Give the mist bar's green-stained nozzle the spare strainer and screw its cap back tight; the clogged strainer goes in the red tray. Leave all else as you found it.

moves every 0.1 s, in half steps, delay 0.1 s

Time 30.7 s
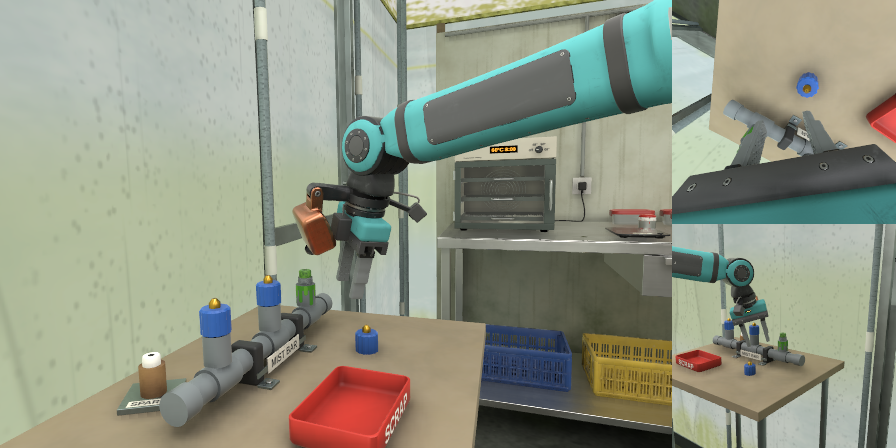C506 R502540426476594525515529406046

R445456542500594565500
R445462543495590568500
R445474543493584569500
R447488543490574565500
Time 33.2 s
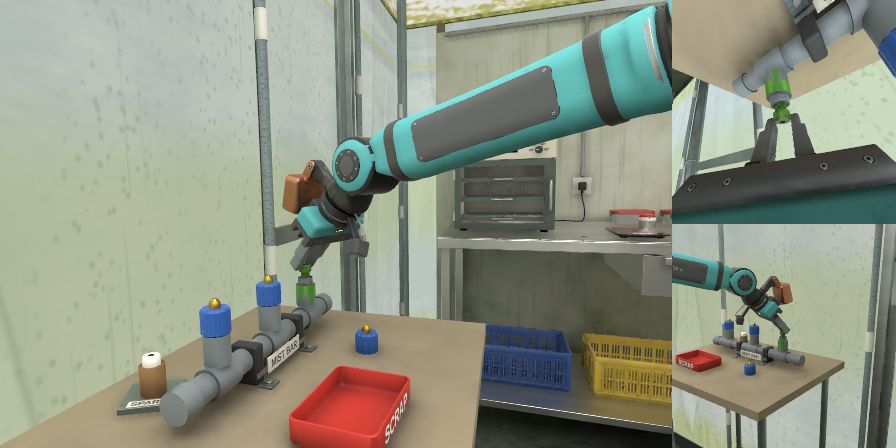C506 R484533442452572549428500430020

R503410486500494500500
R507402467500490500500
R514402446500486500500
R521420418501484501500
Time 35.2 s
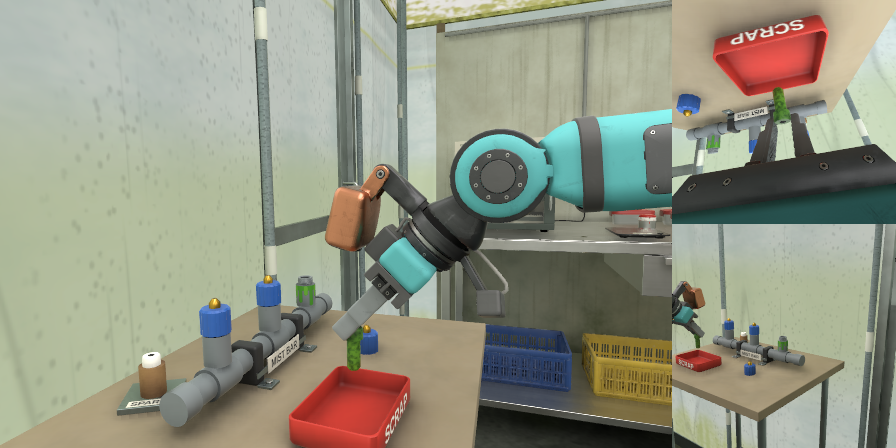C506 R501542369435572525464500407020

R500514496500498500500
hold
hold
hold
hold
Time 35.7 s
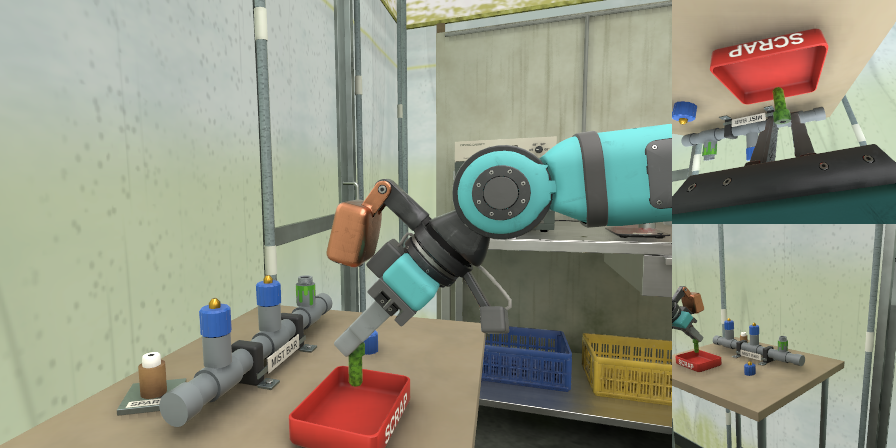C506 R501544369435572524465500406020

hold
R499498503
hold
R499500503
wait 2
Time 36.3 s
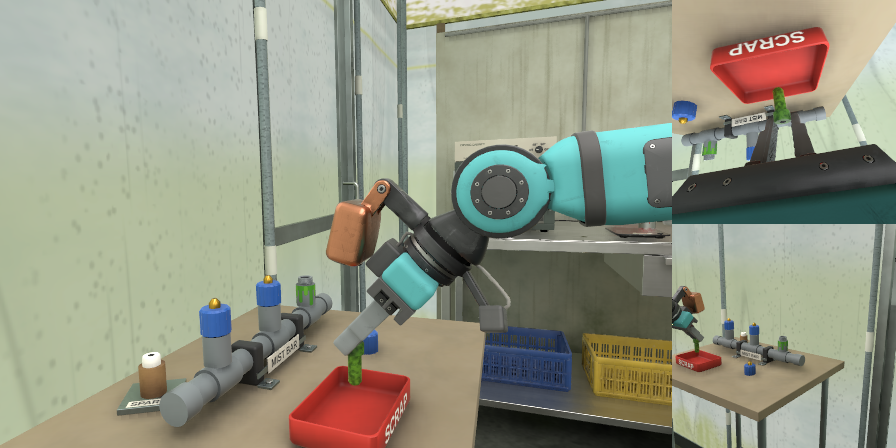C506 R501544369435572524465500406020

R500506500
R498516501
R499530503
R499542503
R499546503
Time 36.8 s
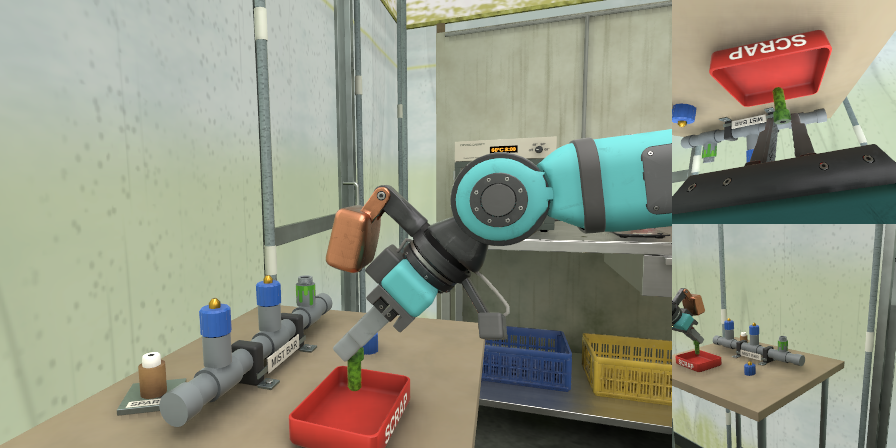C506 R501548370435572524465500406020

R499540503
R499528503
R501516502
R500506500
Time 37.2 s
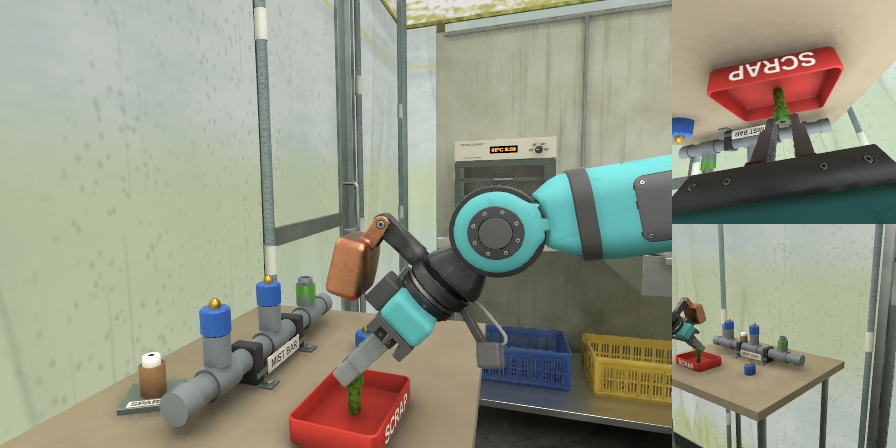C506 R501554370435572524465500406020

R500502500
hold
hold
R500502500500500500522
hold
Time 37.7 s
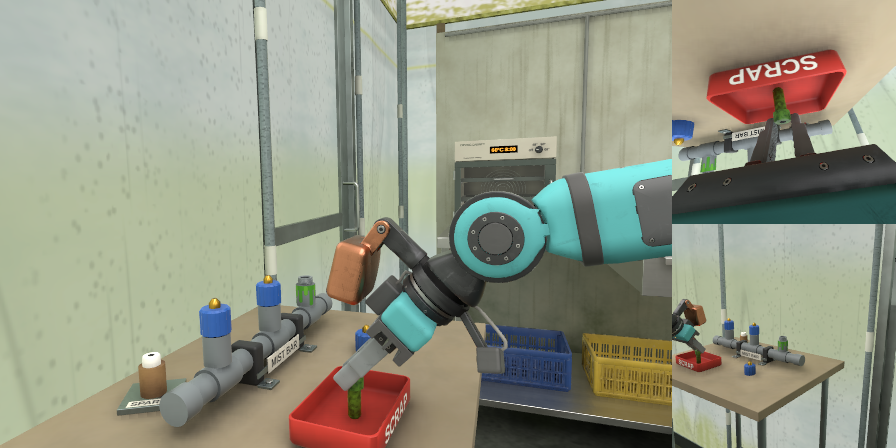C506 R501555370435572524465500406033

hold
hold
R502494499
R504486499
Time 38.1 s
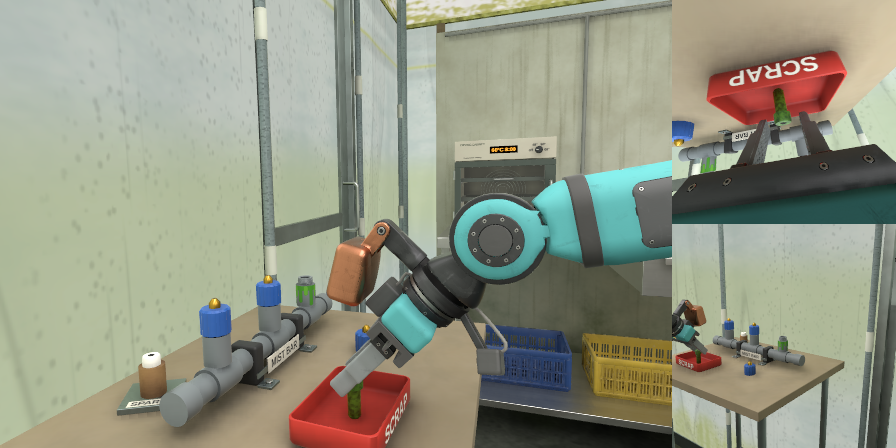C506 R501555370435572524465500406042

R503468497500506500500
R501444497500512500500
R487424499501524502500
R466414505501534502500
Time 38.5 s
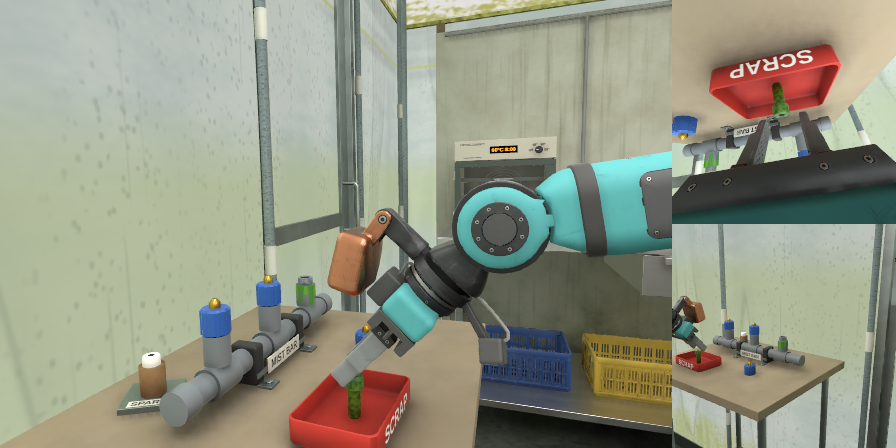C506 R501549370436572527461500408042

R439412510502544504500
R411418515504550503500
R392428514505556504500
R378442516505558504500
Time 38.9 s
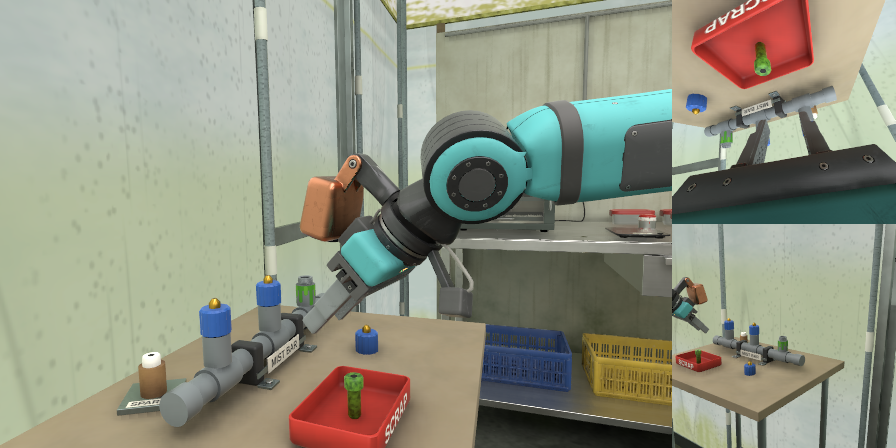C506 R491534371444571544439500421042

R374456518505560506500
R371468520504558504500
R370482520505558504500
R370498520505558503500
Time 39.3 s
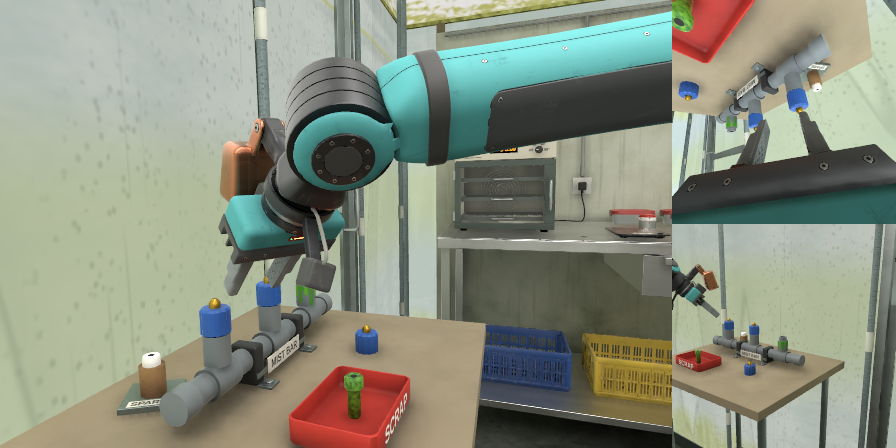C506 R469526375461568562415500447042

R375518522506560501500
R386542523506560501500
R403564523506558500500
R429584521506554501500
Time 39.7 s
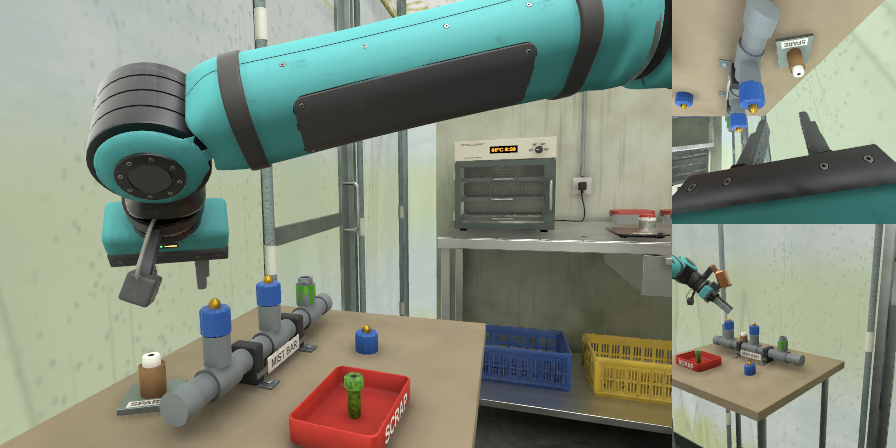C506 R447530378485566574402500480042

R454588519506548501500
R479574516504536500500
R494548512502522500500
R502522508
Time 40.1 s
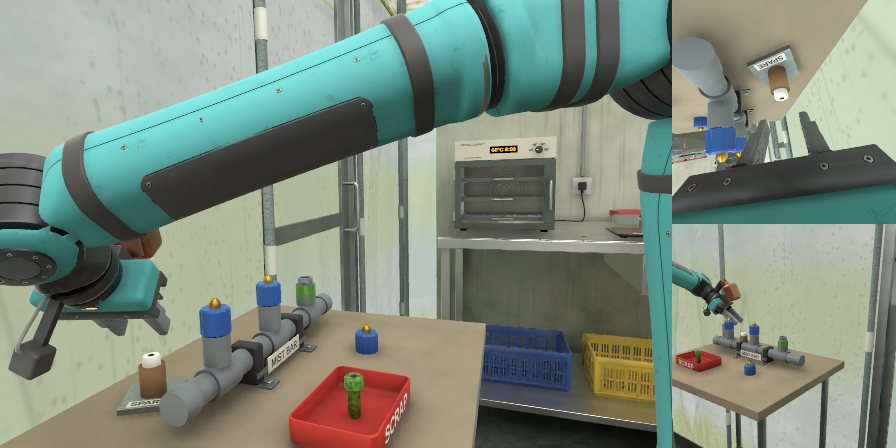C506 R439545381506564577400500507042

R504506504
hold
hold
R502498500
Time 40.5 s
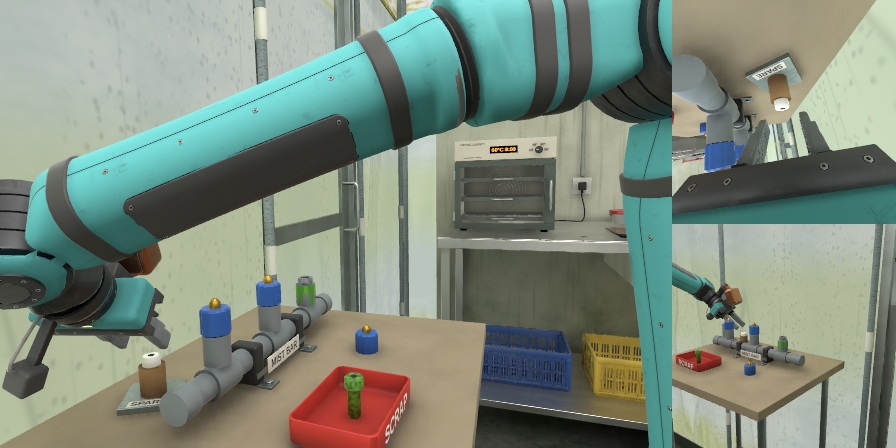C506 R439547382507564577400500509042

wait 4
R504496502
R506496501
hold
hold
hold
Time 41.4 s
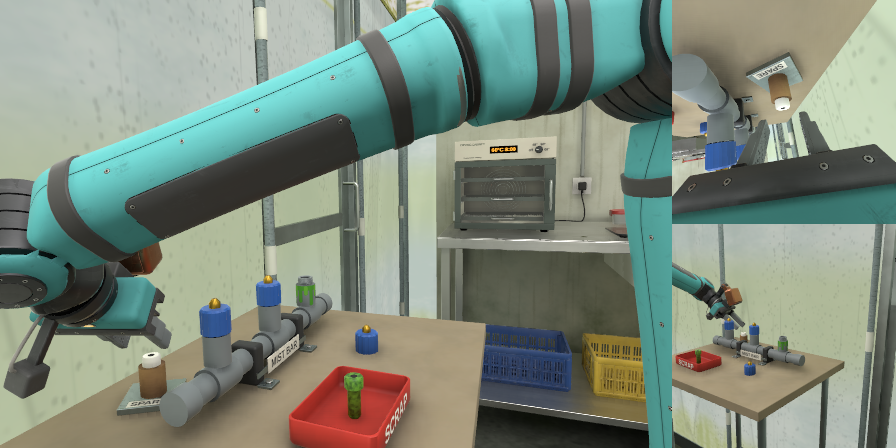C506 R439547382507564577400500509042

R503504506
R503510512500500500497
R502522522
R503528528
R502528526
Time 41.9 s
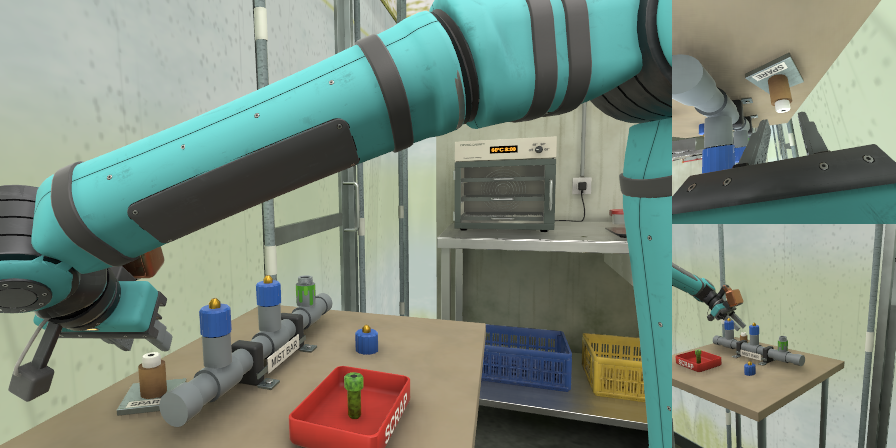C506 R439549384507564577400500510039

R504520520
hold
R503502506
hold
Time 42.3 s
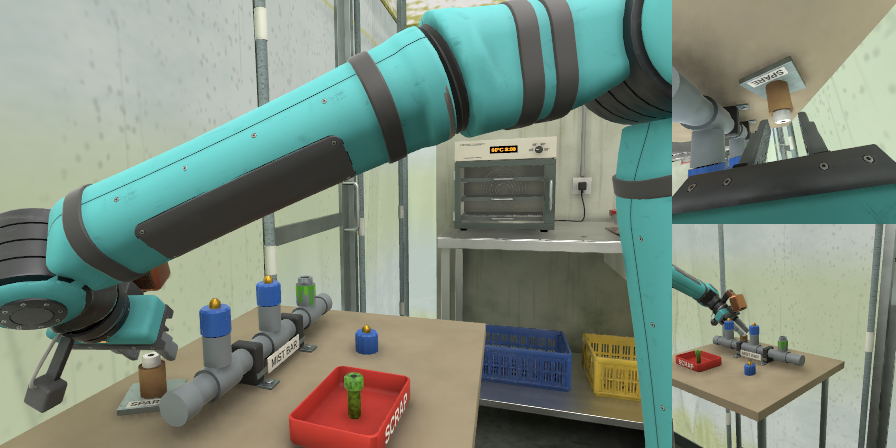C506 R439553387507564577400500509039

R502498502500500500475
hold
hold
hold
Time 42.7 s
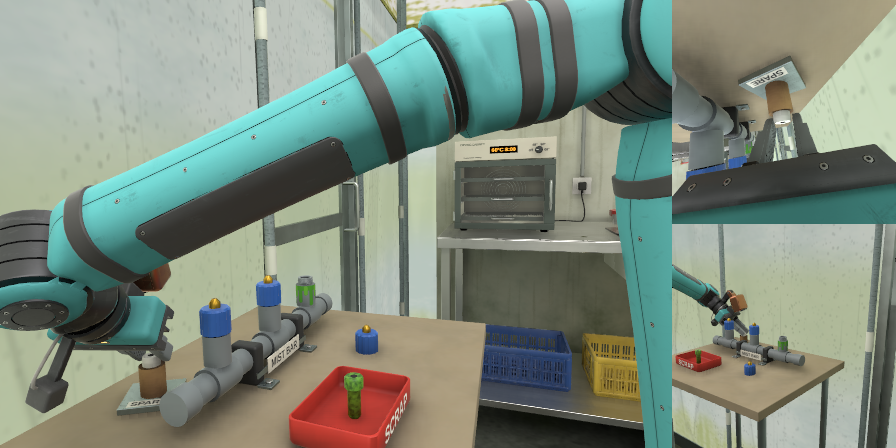C506 R439553388507564577400500509021

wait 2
R504488500500500500490
R504478500
R502456500
R502438502
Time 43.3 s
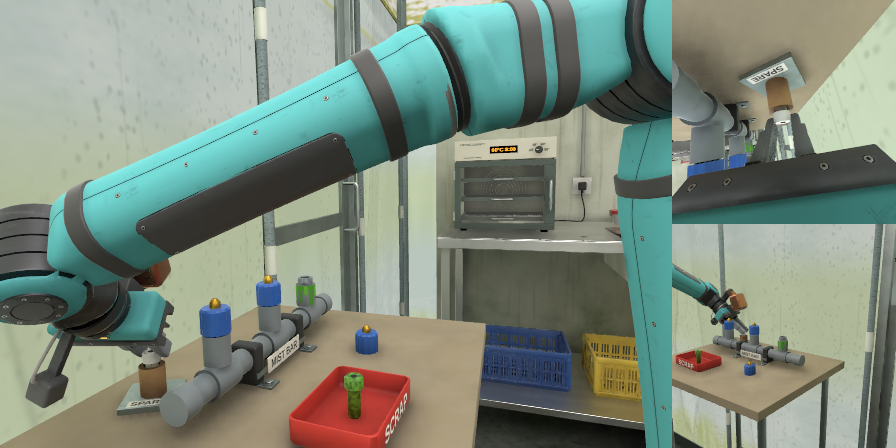C506 R440550388507564577400500509020

R505418506500494502500
R509404511500486502500
R520392526500476502500
R533390542500468500500
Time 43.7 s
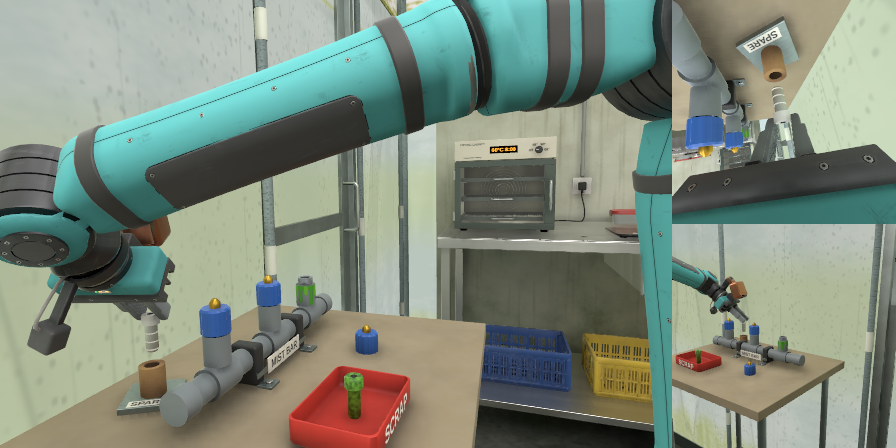C506 R440535389502564577400500503020

R550402561500464500500
R560418575502460500500
R573442588502460500500
R578458596502460500500
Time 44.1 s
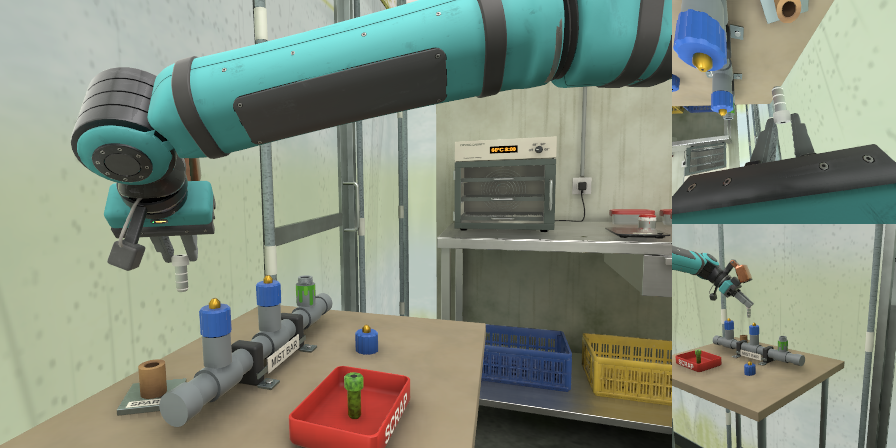C506 R450520401485564576402500480020

R584476599500462502500
R583486599499462502500
R583498599499462502500
R582506597502462501500
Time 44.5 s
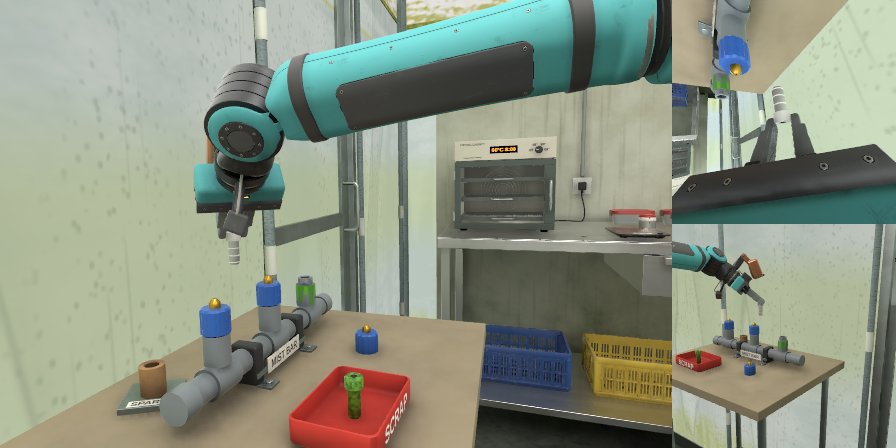C506 R464517418468564570409500458020

R581516592502464501500
R579522590500464500500
R574532583500466500500
R564538576500470500500
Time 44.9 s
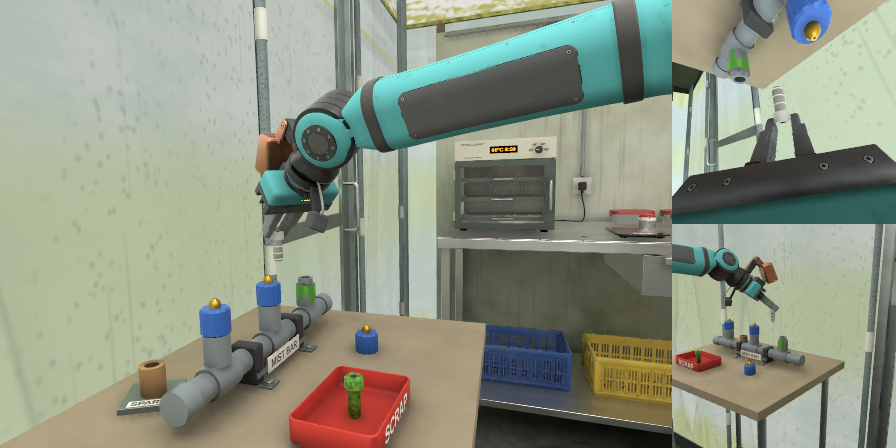C506 R477521434453564560421500439020

R548536555503476500500
R531528534
R516516515503492500500
R507506504
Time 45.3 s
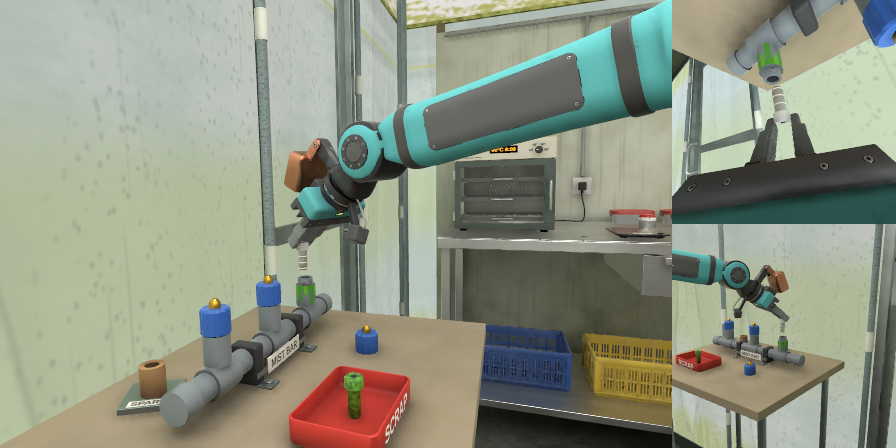C506 R483526442446563556428500431020

hold
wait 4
R500498497
hold
hold
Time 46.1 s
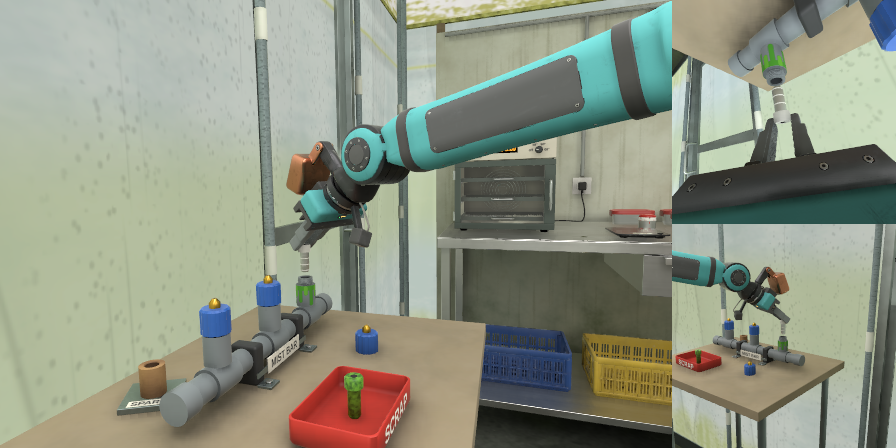C506 R483527442446563556428500430020

hold
R503502497
R503506497
R503514497
R504522499
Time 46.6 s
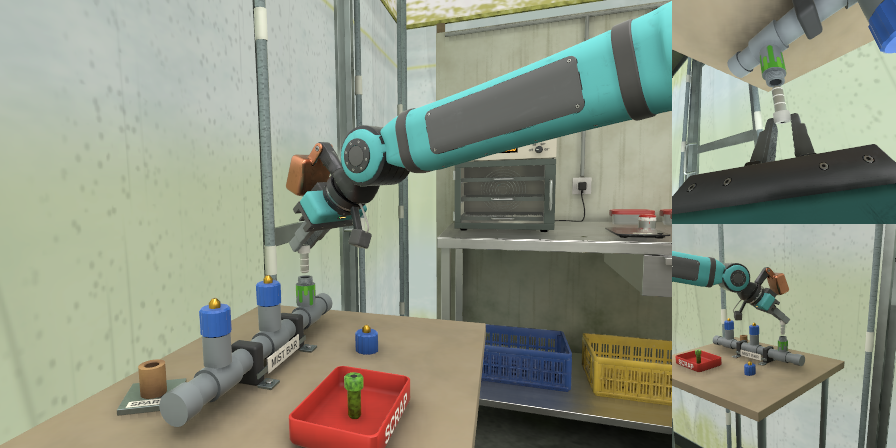C506 R484528442446563556428500430020

R503532500
R503538500
R501540499
R501538499
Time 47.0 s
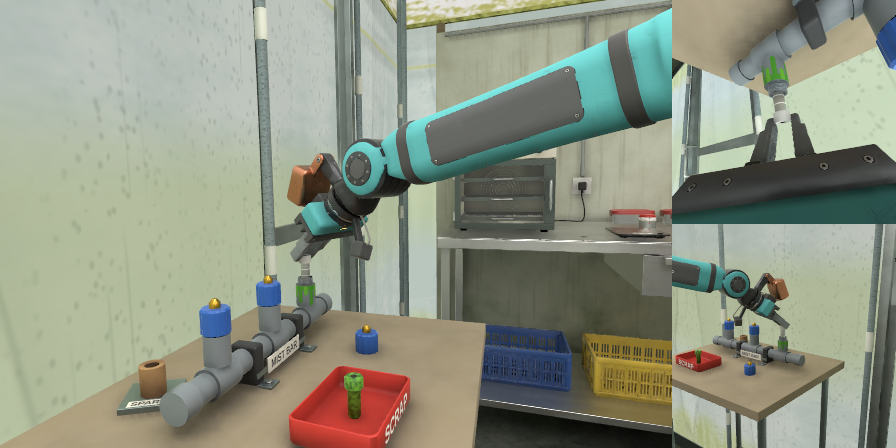C506 R484534442446563556428501430020

R501526499
R501516499
hold
hold
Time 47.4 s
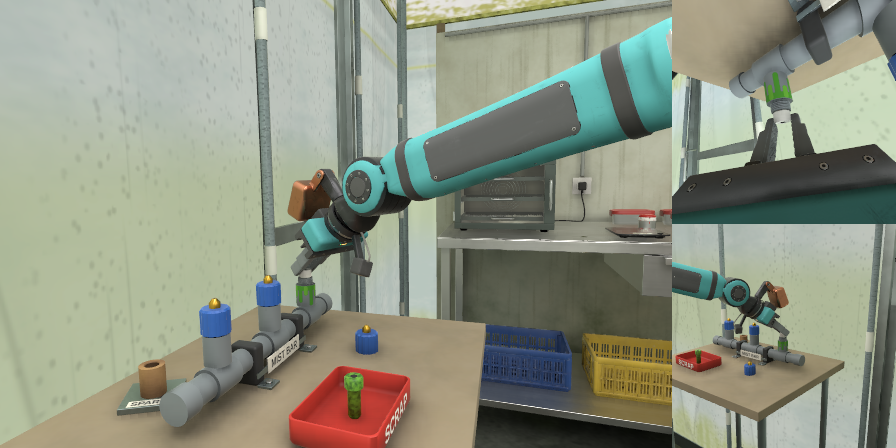C506 R484538442446563556428500430020

R501500499499500499522
hold
R501500499
hold
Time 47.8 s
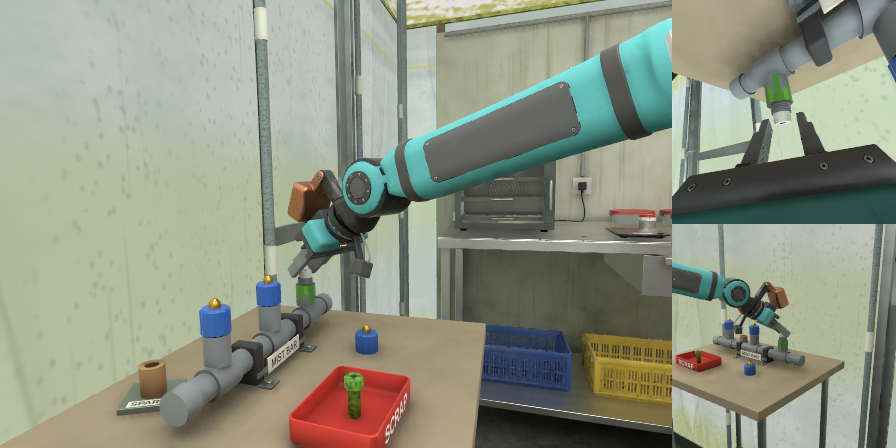C506 R484539442446564555428500430042

hold
R503490497
R506480494501498499500
R513464487501492490500
R520454483505482477500
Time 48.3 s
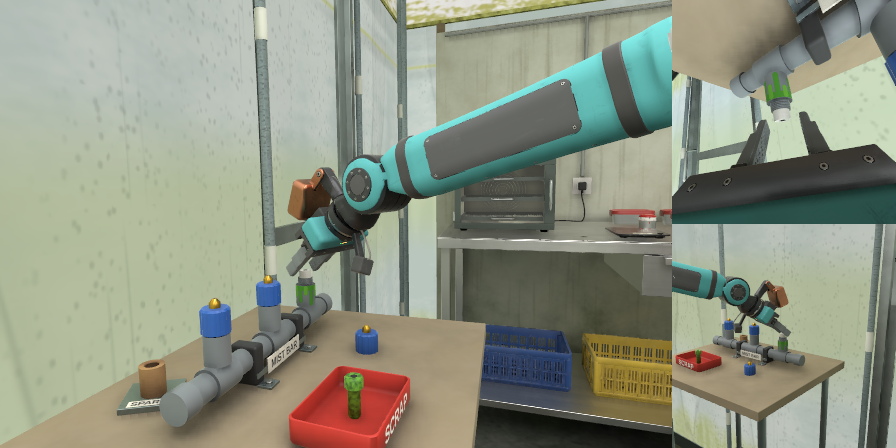C506 R484536441447564555429502429042

R528452475508466458500
R536458469513450441500
R547480460512436430500
R557504455510426427514
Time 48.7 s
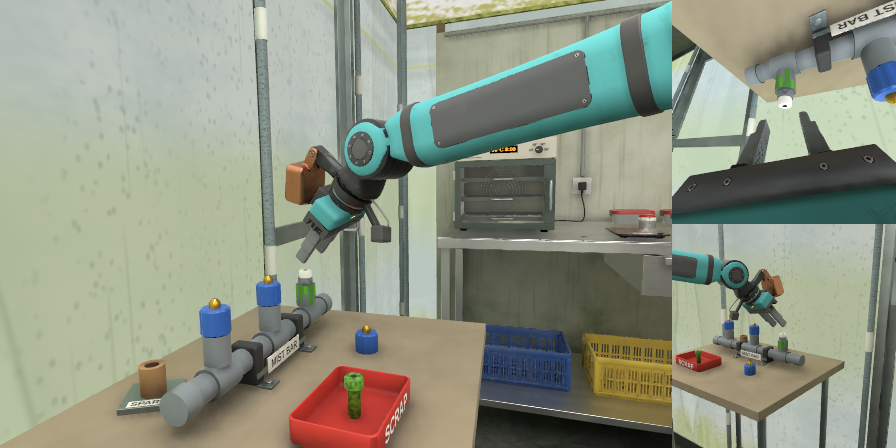C506 R490529436455576547454525415042

R559528454505420429500
R557542453500416432500
R554552456495412436500
R553558458492410438500
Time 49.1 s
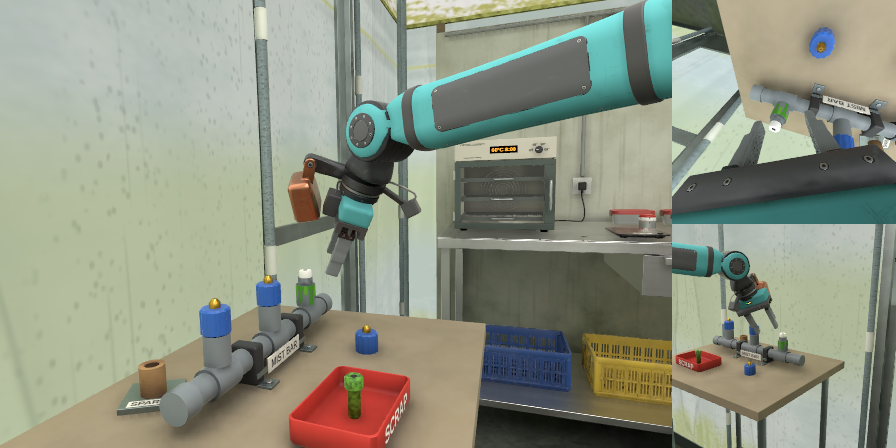C506 R500535429471591530513535407056

R550562460487406444500
R547564462484406451500
R541564467479410458500
R534562473478420465500
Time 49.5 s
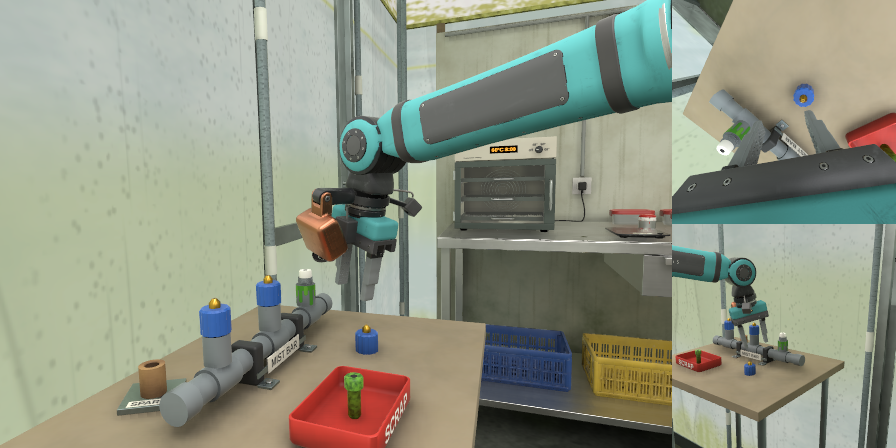C506 R508546422489599511568516429056

R524550481481440474500
R515536487487460485500
R507518493493480493500
hold
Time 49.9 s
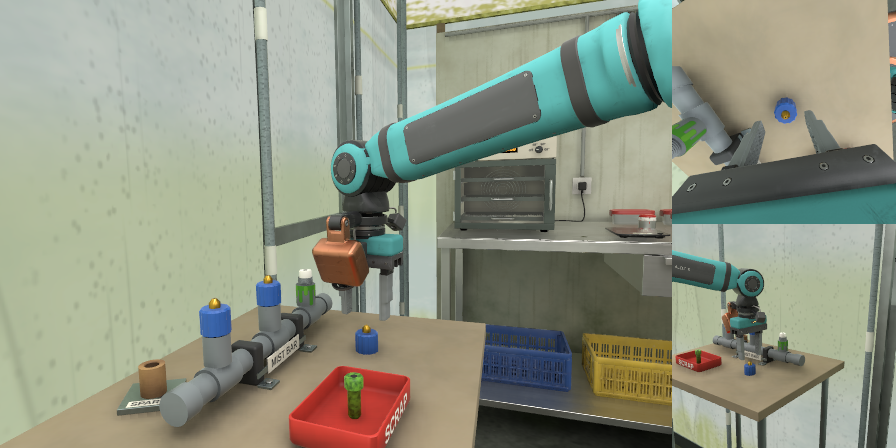C506 R511554420499600501587501451056

hold
R502500499
hold
hold
hold
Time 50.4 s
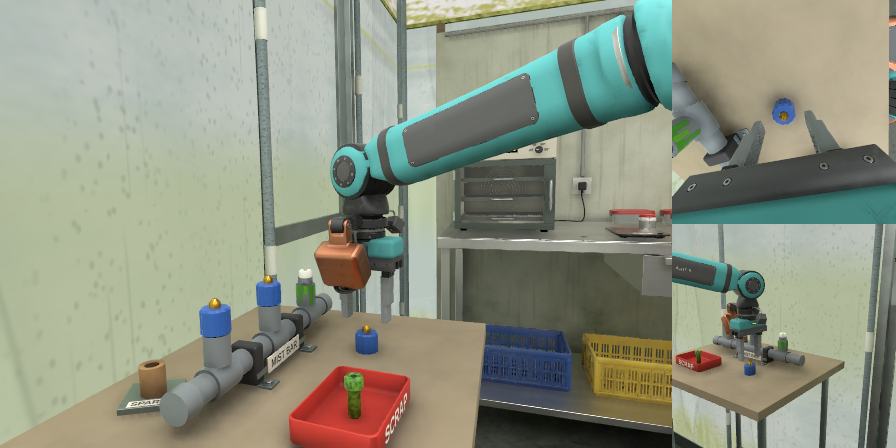C506 R511554420500600500588500452056

R502504499
R502512499
R502526499
R500536500500500500494
R500544500
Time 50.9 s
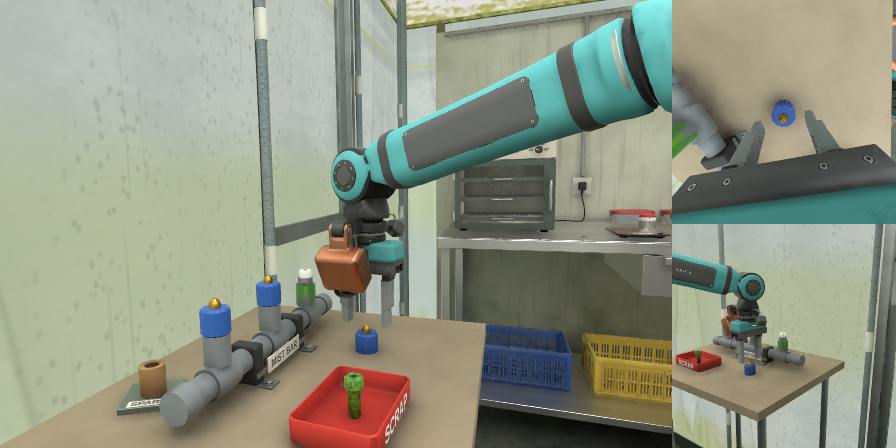C506 R511557420500600500588500452056

R502546499
R502536499
R501524497
R501512497
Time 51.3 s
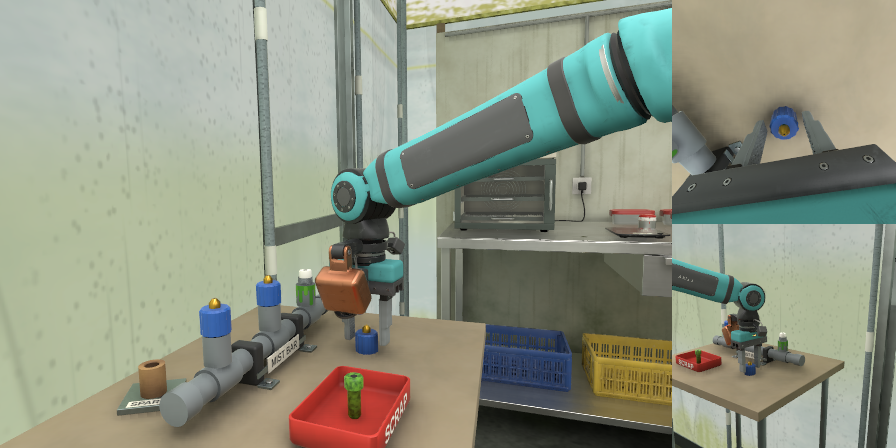C506 R511565420500600500588500452050

hold
hold
R502498499500500500460
R502498499500500500460
R502498499500500500460
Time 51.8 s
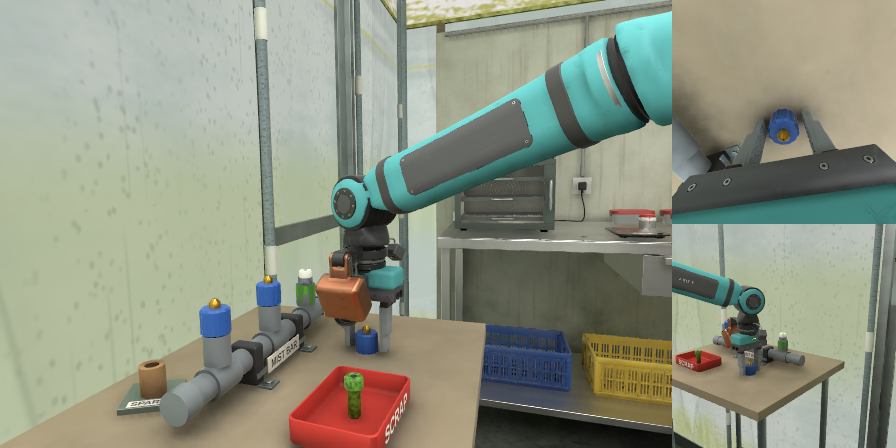C506 R511566420500600500588500452050

hold
R502496499500500500460
hold
hold
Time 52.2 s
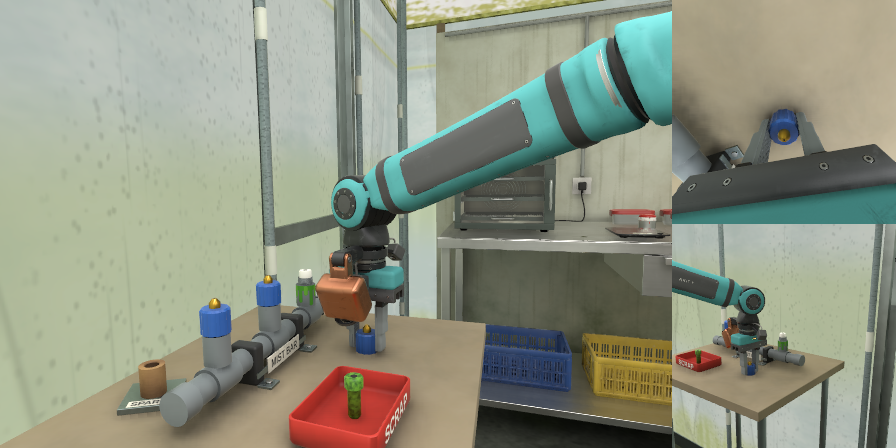C506 R511566420500600500588500452035

hold
R500490500
R500480500500496500500
R495462503500486500500
R491446505500476500500
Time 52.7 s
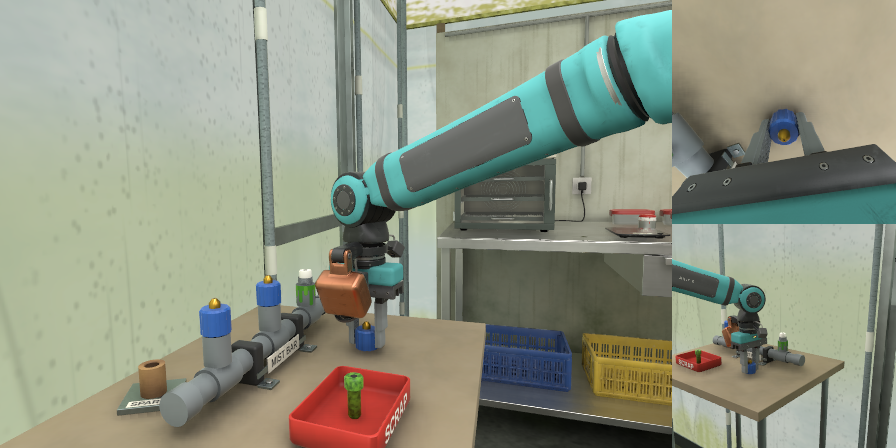C506 R511562420500600500590500456035

R482432514500464500500
R474424521500454500500
R466424527500448500500
R462426531500446500500
